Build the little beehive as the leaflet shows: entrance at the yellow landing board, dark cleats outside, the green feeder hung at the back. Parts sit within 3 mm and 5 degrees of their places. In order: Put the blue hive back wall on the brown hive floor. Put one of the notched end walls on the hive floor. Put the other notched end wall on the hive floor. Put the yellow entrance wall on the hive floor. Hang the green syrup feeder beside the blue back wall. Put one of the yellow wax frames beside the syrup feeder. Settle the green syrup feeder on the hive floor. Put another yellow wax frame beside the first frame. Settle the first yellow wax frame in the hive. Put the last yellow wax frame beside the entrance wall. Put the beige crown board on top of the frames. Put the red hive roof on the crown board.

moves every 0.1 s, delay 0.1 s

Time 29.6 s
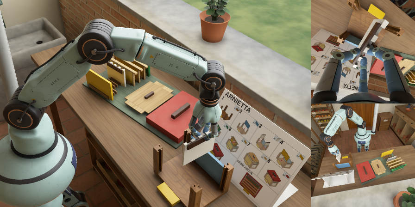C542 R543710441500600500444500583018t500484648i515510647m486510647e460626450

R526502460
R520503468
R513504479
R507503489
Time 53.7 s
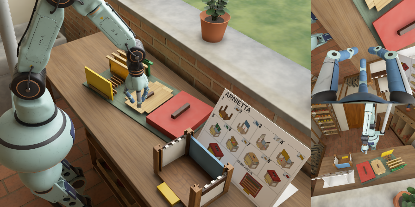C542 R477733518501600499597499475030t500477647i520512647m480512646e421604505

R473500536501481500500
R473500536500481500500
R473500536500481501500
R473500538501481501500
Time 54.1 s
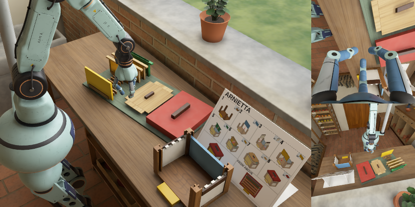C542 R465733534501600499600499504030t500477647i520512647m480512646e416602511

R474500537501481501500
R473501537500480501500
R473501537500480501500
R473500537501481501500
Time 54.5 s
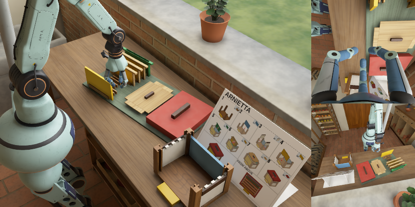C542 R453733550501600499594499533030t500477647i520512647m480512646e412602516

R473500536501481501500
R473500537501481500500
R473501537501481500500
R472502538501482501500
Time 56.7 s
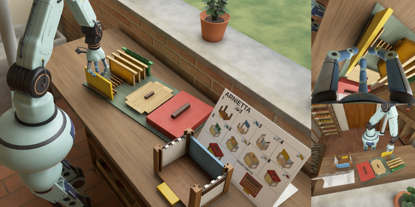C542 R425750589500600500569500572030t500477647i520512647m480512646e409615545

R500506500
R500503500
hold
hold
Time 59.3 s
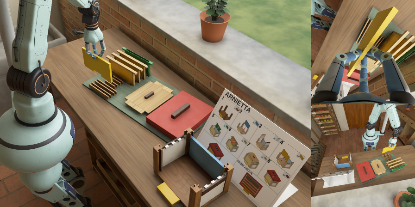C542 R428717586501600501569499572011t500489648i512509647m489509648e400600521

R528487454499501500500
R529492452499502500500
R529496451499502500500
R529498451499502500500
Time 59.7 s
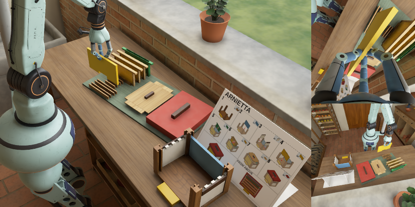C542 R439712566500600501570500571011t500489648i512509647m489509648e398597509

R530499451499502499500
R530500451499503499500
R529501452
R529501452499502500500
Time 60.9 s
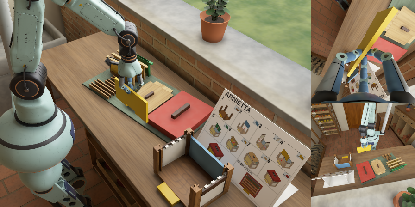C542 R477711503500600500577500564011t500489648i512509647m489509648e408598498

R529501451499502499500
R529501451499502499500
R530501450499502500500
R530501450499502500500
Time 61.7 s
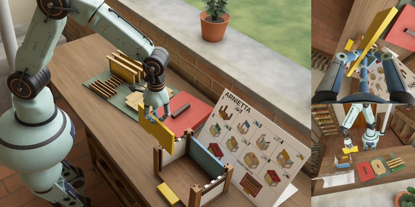C542 R501711461500600500581500559011t500489648i512509647m489509648e430609483

R529502452
R527502455
R522504464
R516505474
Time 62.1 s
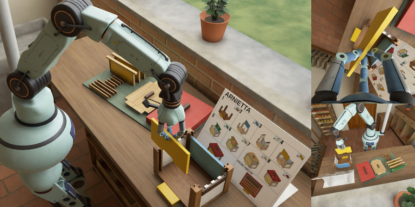C542 R513711441500600500581500558011t500489648i512509647m489509648e440618473

R509504486
R503503494
hold
hold
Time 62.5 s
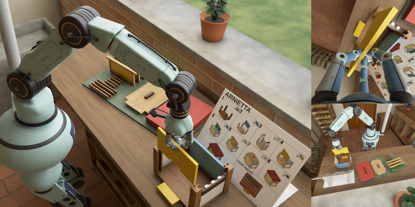C542 R516713435500600499581500558011t500489648i512509647m489509648e442621470

hold
hold
hold
R501501501499501500500
R501503501
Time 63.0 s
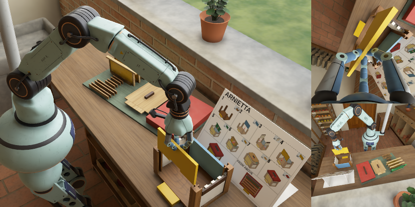C542 R516713435501600499582500558011t500489648i512509647m489509648e442621471

R501504501499501500500
R500504500
R500505499
R500505499
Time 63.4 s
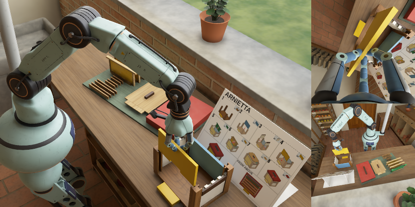C542 R517715436501600498582501557011t500489648i512509647m489509648e443622471

R500504500
hold
hold
R500507500
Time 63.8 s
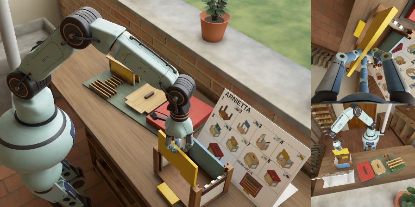C542 R517717436501600498582501557011t500489648i512509647m489509648e443622471

R500516500
R500526500
R499532500
R499535500
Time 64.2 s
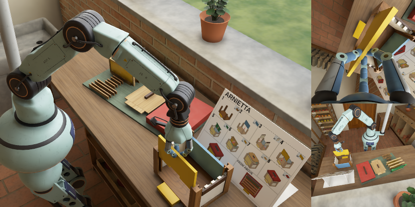C542 R517727436501600498582501557011t500489648i512509647m489509648e446625469

R500535500
R500536500
R500534500
R500530500
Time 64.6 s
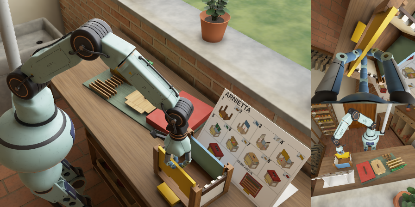C542 R517743435500600498582501557011t500489648i512509647m489509648e451632467

R500522500
R499513500
R499508501
hold
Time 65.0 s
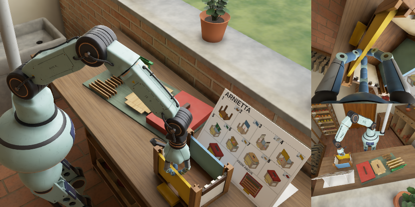C542 R517750435501600498582501557011t500489648i512509647m489509648e453635466

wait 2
Rt500491500i510506500m490506500
Rt500488498i509505499m491505499
Rt500489497i509505498
R500500500t500492499i510506499m489506499
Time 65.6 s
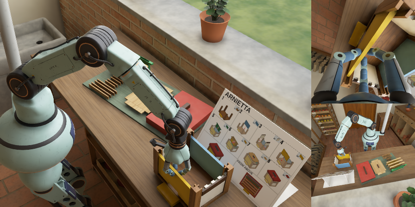C542 R517750436501600498582501557025t500481647i518512646m483513647e453635466

Rt500502500i505502500m494502500
Rt500505501i502500501m497500500
Rt500507501i499498501m500498501
hold
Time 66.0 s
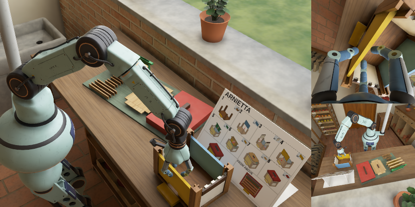C542 R517750436501600498582501557034t500481646i524515646m476515646e453635466

hold
hold
hold
R500494500t500492500i497498500m503498500
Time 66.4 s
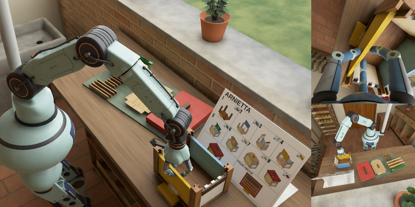C542 R517750436501600498582501557030t500484647i523514647m477514647e453635466

R500486500
R499475503
R498467509499500500500
R495466524498500496500
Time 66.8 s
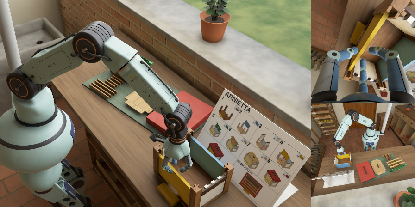C542 R516740437501600497582501557031t500476647i520512647m479512647e450630469

R491473538496500492500
R488484547495499487500
R487493552495499484500
R487498551496499482500
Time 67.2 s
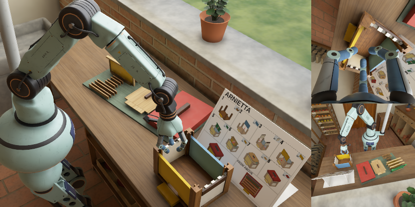C542 R512732456519598490581490558031t500476647i520512646m480512647e438614482

R488499549498498482500
R488498548501497482500
R488498548502496482500
R490498547503496482500
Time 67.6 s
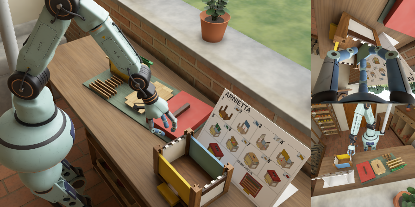C542 R508731477546589491573469561031t500476647i520512646m480512647e428607492

R492499548504497482500
R496499550506496482500
R500499549507495483500
R505498550509495483500
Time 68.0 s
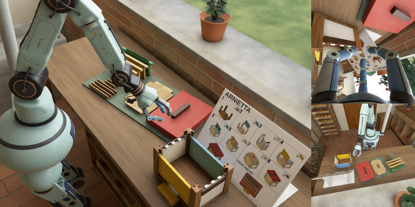C542 R507730498567574500558447562031t500476647i520512646m480512647e426606498

R507499550510494484500
R506499551510494488500
R502500554511494492500
R497500553510493496500
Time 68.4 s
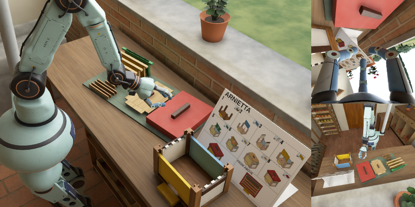C542 R509729521579559515542429557031t500476647i520512646m480512647e432610506

R492501553509493499500
R487501552509493502500
R483501552509493503500
R479501549508493504500
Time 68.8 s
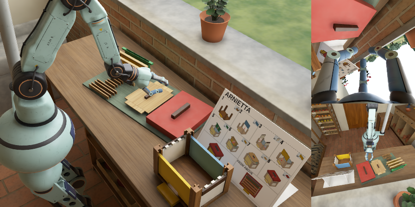C542 R504729544576557530538423551031t500476647i520512646m480512647e431611515

R476501548507493507500
R475501545504494511500
R476502544501494515500
R480502545499494517500
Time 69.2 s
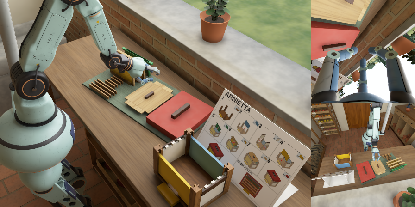C542 R493730564564565540545426549031t500476647i520512646m480512647e425609520

R484502545496495518500
R488502546494496518500
R490502547493496518500
R490502550492496518500
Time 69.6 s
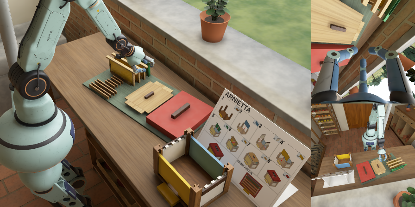C542 R486731584542582537559444558031t500476647i520512646m480512647e422610526

R490501551491497517500
R489501553490497516500
R489502553489497515500
R490503552488498514500
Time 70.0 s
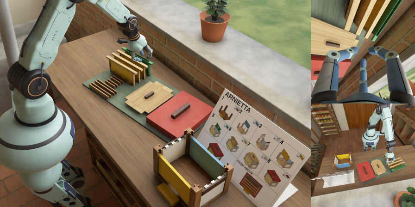C542 R482732606520595525567468567031t500476647i520512646m480512647e425619539

R491504552487498513500
R491506552486498511500
R490510552486499509500
R490518548490500505500
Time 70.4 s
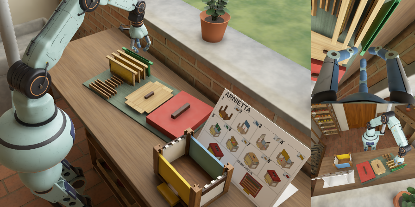C542 R477735628503600505569495572031t500476647i520512647m480512647e430640559

R492525541495500502500
R495526526
R498525512
R500516504501500500500
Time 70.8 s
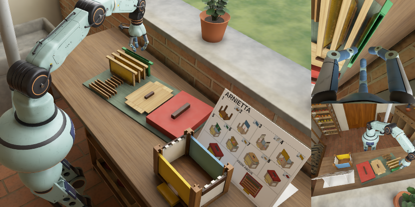C542 R474746640501600499569500572031t500476647i520512647m480512647e430660569

R501508501
hold
hold
R500500500
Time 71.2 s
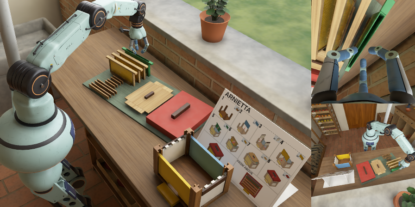C542 R475748640500600500569500572031t500476647i520512647m480512647e430661569

hold
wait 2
R499505499
R499509499
R499511500
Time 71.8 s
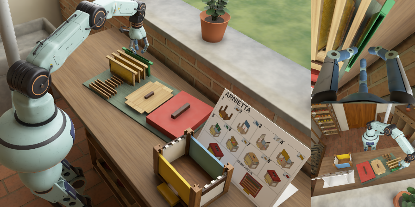C542 R474749640501600500569500572031t500476647i520512647m480512647e431662569

R500510500
R500508500
R500506500
R500504500
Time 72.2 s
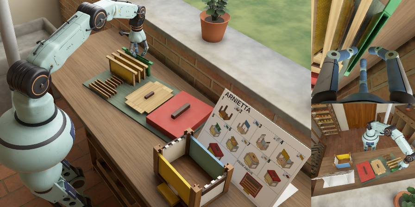C542 R474753640500600500569500572031t500476647i520512647m480512647e431664570

hold
hold
hold
Rt500510500i495497500m505497500
hold
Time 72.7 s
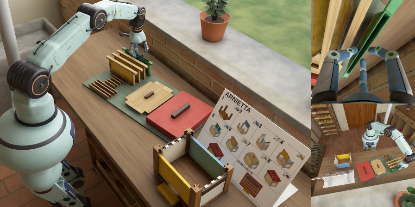C542 R474754640501600500569500572029t500478647i520511647m480512647e431664570

hold
Rt500508499i495496500m505496499
R500501500t500511497i493494498m507494497
Rt500514495i491491497m509492496
Rt500516493i490489495m510490494
Rt500517490i490487493m510487492
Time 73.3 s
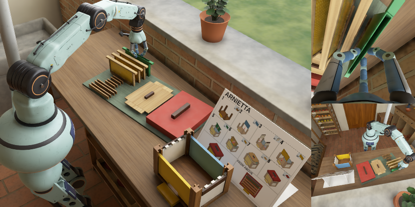C542 R474754640500600500569500572020t500484648i515511648m485511648e431664570

Rt500519488i491486492m510486492
hold
hold
hold
R500493500
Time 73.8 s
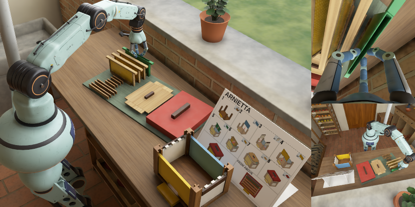C542 R474754640500600500569500572019t500484647i515510647m485510647e431664570

R500484500
R500474501
R500465501
R500455500
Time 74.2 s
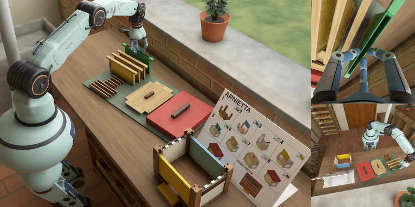C542 R474744640501600500569499572019t500484647i515510647m485510647e430659569

R501447499
R503447493
R506453484
R512464470
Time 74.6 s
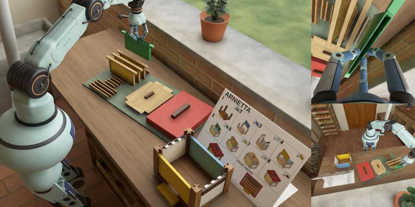C542 R476722637501600500569499572019t500484647i515510647m485510647e429648564

R516475458
R518484451499501500500
R519490450499502500500
R519494449
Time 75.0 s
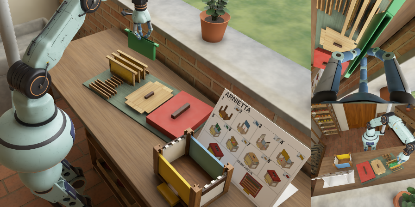C542 R483715617501600500570499571019t500484647i515510647m485510647e430632551

R519496448500502500500
R519497449500502500500
R520498449499502500500
R520499448499502500500
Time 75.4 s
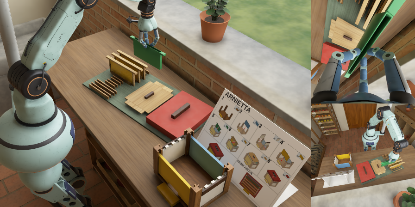C542 R491714595501600500572499569019t500484647i515510647m485510647e431622538

R519500449499502500500
R519499449499502500500
R519499449499502500500
R519499450
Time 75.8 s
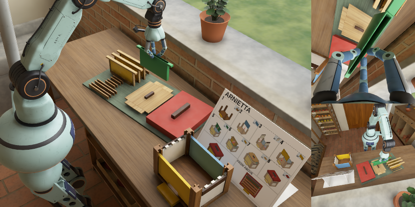C542 R499713572501600500574499567019t500484647i515510647m485510647e433617527

R520500449500502500500
R520499449500502500500
R519499449499502500500
R519499448499502500500
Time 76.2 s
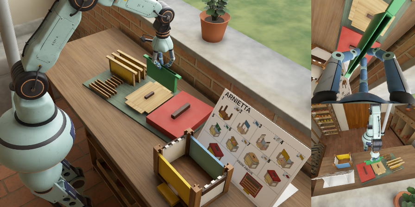C542 R508713550501600500576499565019t500484647i515510647m485510647e435615518

R519499449
R520500449499502500500
R520500449
R520500449499502500500
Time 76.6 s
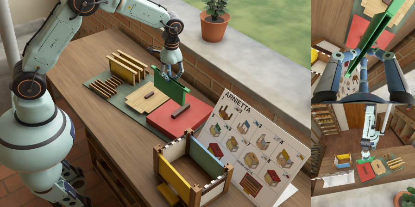C542 R516713527500600500577500564019t500484647i515510647m485510647e439616509

R519500449
R519499450500502499500
R519499450
R520500449499502500500
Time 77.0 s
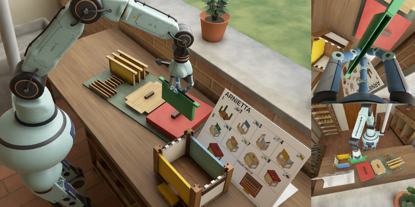C542 R524713505501600500579499562019t500484647i515510647m485510647e444619500

R520500448499502500500
R520500449
R520500449500502500500
R519500449
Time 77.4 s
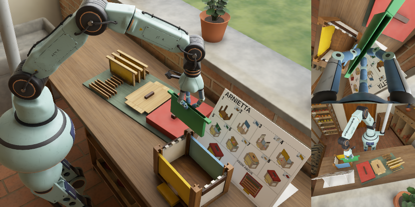C542 R533713483500600500580500559019t500484647i515510647m485510647e450625490

R519500449499501499500
R519500451499501499500
R518501454
R514503464
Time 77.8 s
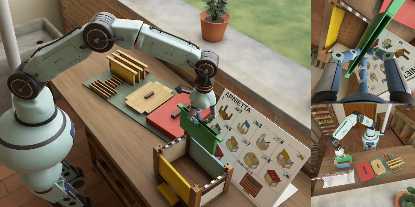C542 R541713461500600499581500558019t500484647i515510647m485510647e457636480

R509504476
R505504487
R502503495
hold
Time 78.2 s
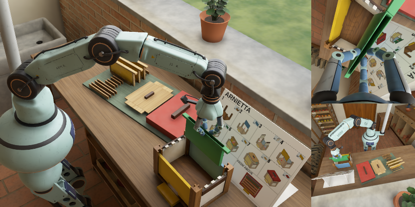C542 R543715454500600499581500558019t500484647i515510647m485510647e460641476

hold
hold
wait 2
R499506500501501499500
R499514500
